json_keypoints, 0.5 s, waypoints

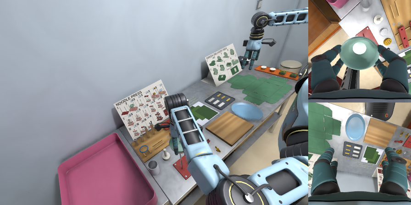R 349 -321 404, 0 0 -100, 0 100 0, 112, tips 19 -66 131, 19 66 131, -19 66 131, -19 -66 131. L 441 307 292, 0 0 -100, 63 -78 0, 75, tips 19 45 131, 19 -46 131, -19 -46 131, -19 45 131. Base. Camera 202 618 832, 59 -53 -61, -75 -64 -17
{"right": {"points": [349.3, -320.9, 524.5, 349.1, -386.7, 404.4, 349.0, -255.0, 404.5], "thumb": [18.6, -65.8, 131.2], "index": [18.6, 65.7, 131.2], "middle": [-18.6, 65.7, 131.2], "ring": [-18.6, -65.7, 131.2]}, "left": {"points": [441.0, 306.7, 412.3, 471.1, 270.4, 292.3, 411.5, 344.1, 292.4], "thumb": [19.0, 45.0, 131.0], "index": [18.6, -46.0, 131.0], "middle": [-18.6, -45.8, 131.0], "ring": [-18.6, 44.9, 130.9]}, "base": [0.0, 0.0, 0.000]}

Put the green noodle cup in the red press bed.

{"right": {"points": [349.3, -321.3, 524.4, 349.2, -387.0, 404.3, 349.1, -255.3, 404.5]}, "left": {"points": [441.4, 240.8, 396.8, 466.3, 208.7, 277.0, 415.8, 271.0, 276.7], "thumb": [18.6, 28.6, 130.4], "index": [18.6, -19.1, 129.0], "middle": [-18.6, -19.0, 129.0], "ring": [-18.6, 18.0, 128.0]}}
